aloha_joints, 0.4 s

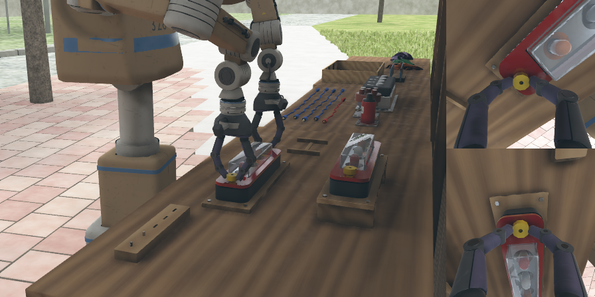R joints 83 31 -109 109 -70 -13 3, 326 -222 76, 0 1 -100, -96 28 1, 22, tips 0 -19 145, 0 19 146. L joints 95 -5 -129 83 -48 9 -139, 371 59 75, -1 -6 -100, -76 -65 5, 22, tips 0 20 146, 0 -18 146. Torso joints 642. Base. Camera 546 -1359 476, -20 94 -28, 98 21 0
[1.650, -0.091, -2.255, 1.443, -0.831, 0.164, -2.430, 0.17, 0.000, 0.020, 0.146, 0.000, -0.018, 0.146, 1.452, 0.534, -1.907, 1.894, -1.215, -0.222, 0.051, 0.17, 0.000, -0.019, 0.145, 0.000, 0.019, 0.146, 0.642, 0.000, 0.000, 0.000]

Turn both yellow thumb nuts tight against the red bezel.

[1.652, -0.067, -2.216, 1.457, -0.868, 0.162, -2.354, 0.23, 0.000, 0.024, 0.146, 0.000, -0.022, 0.146, 1.459, 0.540, -1.899, 1.907, -1.222, -0.219, -0.031, 0.22, 0.000, -0.023, 0.145, 0.000, 0.022, 0.146, 0.642, 0.000, 0.000, 0.000]
